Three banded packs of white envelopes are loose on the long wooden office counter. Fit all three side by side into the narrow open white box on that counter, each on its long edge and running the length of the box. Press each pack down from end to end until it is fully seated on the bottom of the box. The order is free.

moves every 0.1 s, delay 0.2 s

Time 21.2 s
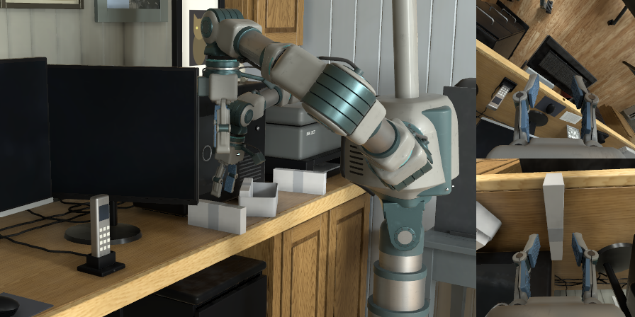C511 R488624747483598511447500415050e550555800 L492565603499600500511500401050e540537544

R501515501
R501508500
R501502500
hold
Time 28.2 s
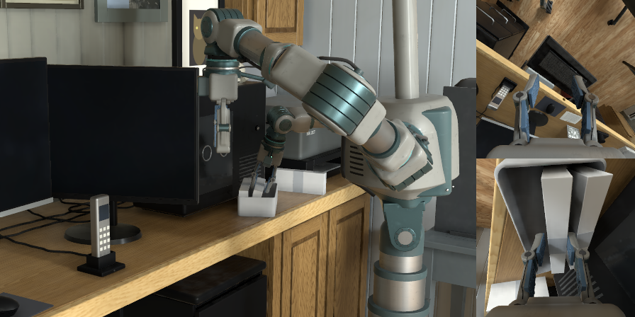C511 R516632802476594523404474506033e607582812 L492565603499600500511500401050e540537545

R495485500499500491500
R493481500499500488500
R495477501499499488500
R500474505500497491500
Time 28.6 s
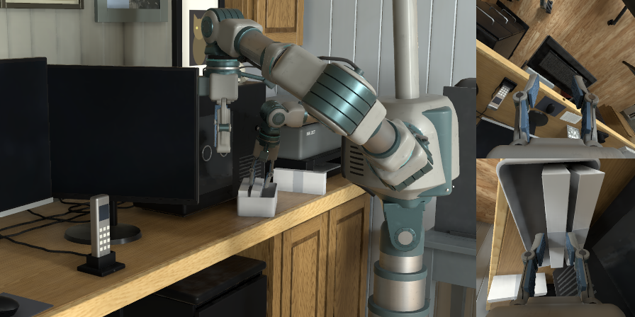C511 R514628803485596522402483506033e601578813 L492565603499600500511500401050e540537545

R507479513500493495500
R513488523499487497500
R516495530499483497500
R517497531499482498500
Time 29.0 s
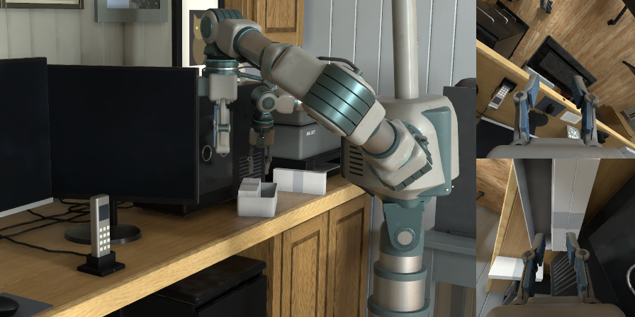C511 R515619807494598520400495498033e595574813 L492565603499600500511500401050e540537545

R519498530499482498500
R521497529499481498500e517515496
R522497528499481498500e515514496
R523497526499482498500e514511496
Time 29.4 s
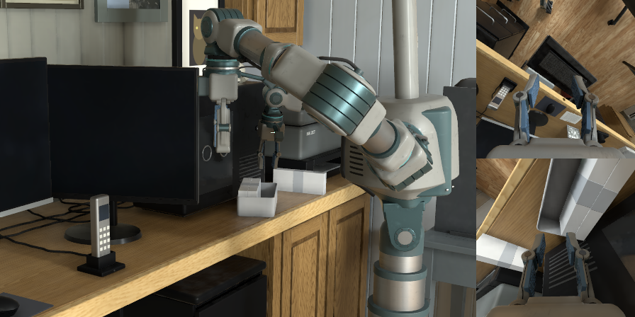C511 R522618821493598516404498471033e604579812 L492565603499600500511500401050e540537545

R525497526499482498500e515512495
R526497525500482498500
R527496524500482498500
R529497523499481497500
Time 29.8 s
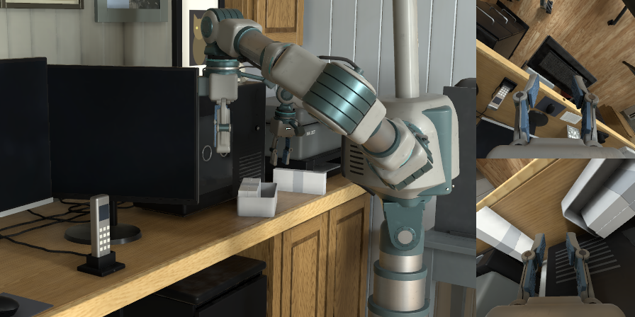C511 R532617833491599511416498445033e612586810 L492565603499600500511500401050e540537545

R529497522499481498500e513501496
R531497522499482498500e516494496
R533496521499482498500e515488497
R533496520499482497500e514490496
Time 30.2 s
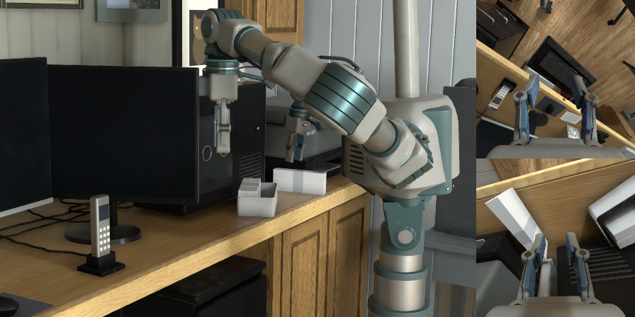C511 R545617844491599507435499424033e618588808 L492565603499600500511500401050e540537544

R530496518500483498500e511491497
R524497515500486498500e508491498
R516497510500491499500e505492499
R507497504
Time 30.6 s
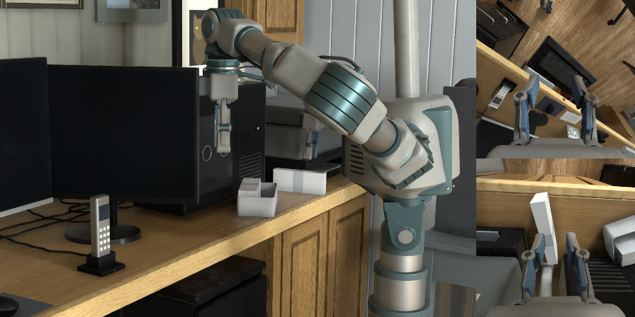C511 R558616853493600503457499410033e624584806 L492565603499600500511500401050e540537545

hold
hold
R493505503501499499517
R484512509
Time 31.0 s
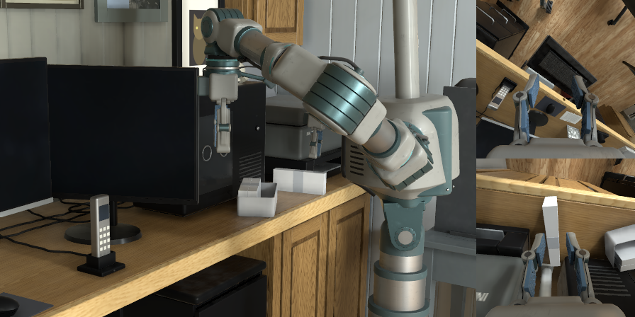C511 R561616855493600502462500408033e626582806 L492565603499600500511500401050e540537545

R477517512500499500500
R476519512500498500500
R484519509
R492518504
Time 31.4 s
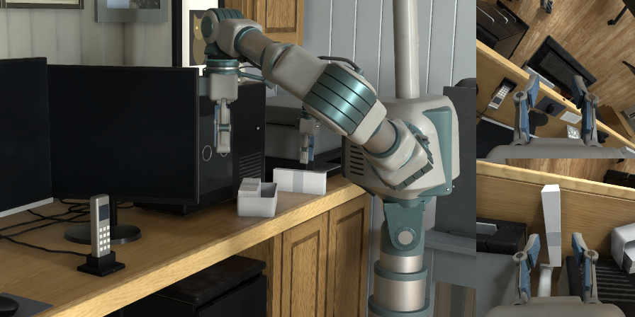C511 R553622859494600502464500407050e620580808 L492565603499600500511500401050e540537545

R498516501
R500514500
R501508499
hold
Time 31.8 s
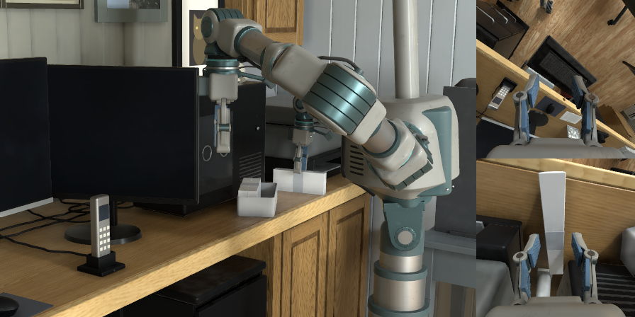C511 R550631861494600502464500407050e616579810 L492565603499600500511500401050e540537545

hold
hold
hold
R501498499500500500460
R501498499500500500460
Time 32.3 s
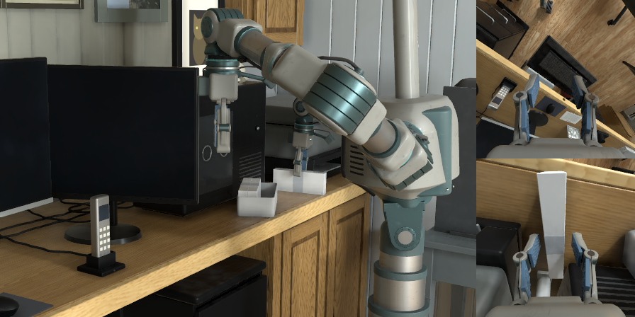C511 R550632861494600503464500407050e616579810 L492565603499600500511500401050e540537545

R501498499500500501460
R501498499500500501460
hold
hold
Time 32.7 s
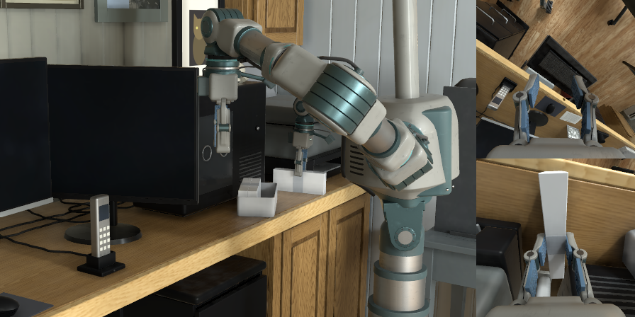C511 R550632861493600502464500407027e616579810 L492565603499600500511500401050e540537545

hold
hold
R501487494
R502475488e505503498
R503465483e506502498
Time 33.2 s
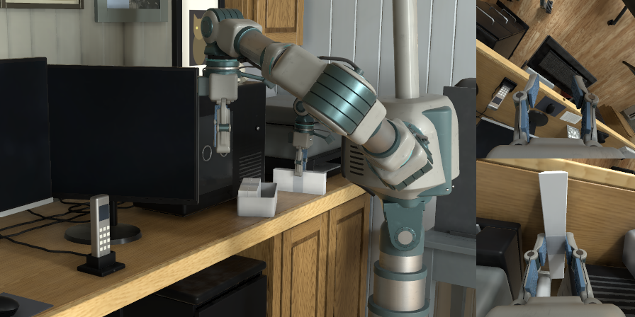C511 R550632861493600502464500407026e616579810 L492565603499600500511500401050e540537545

R503458480e503501499
R502458478
R499463476500501499500
R496474476500507499500
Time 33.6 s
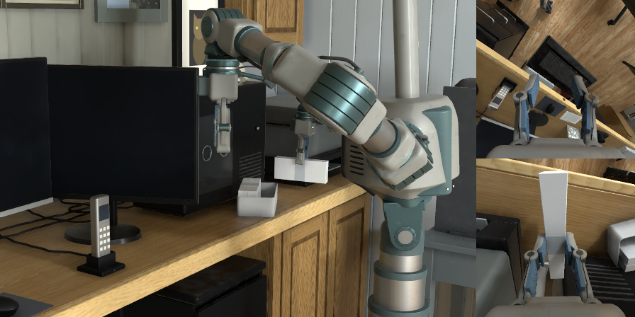C511 R551619855493600503464500407026e619580809 L492565603499600500511500401050e540537544

R492484476499513500500 L501499499
R489492475499516500500e499495501
R487496473500517500500
R486497472500518500500
